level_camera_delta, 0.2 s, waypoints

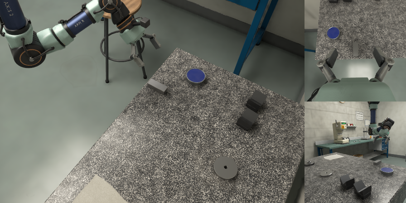R -2 728 697, 59 71 -38, -55 0 -84, 96. Base. Camera 897, 0 82 57, 100 0 0

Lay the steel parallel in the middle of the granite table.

R500517500 B500500500
